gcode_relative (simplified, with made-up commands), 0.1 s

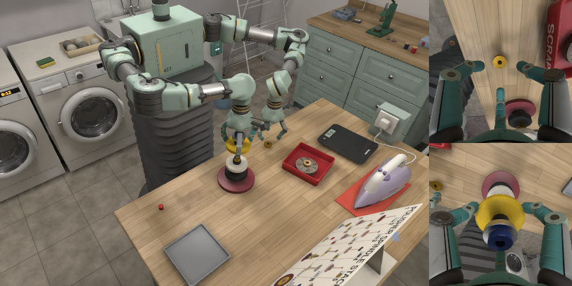R 494 5 197, 0 0 -100, -16 -99 0, 82, tips 0 -49 146, 41 25 146, -42 25 146. L 434 240 75, 0 0 -100, 90 44 0, 64, tips 0 40 146, 35 -20 147, -35 -20 146. Base. Camera 1085 -546 941, -59 44 -68, 60 80 0

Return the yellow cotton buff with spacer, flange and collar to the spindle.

T1 G91 G1 X-0.1 Y-0.1 Z-10.0 A0.0 B0.0 C0.0 S66.7
T2 G91 G1 X0.0 Y0.0 Z0.0 A0.0 B0.0 C0.0 S65.0
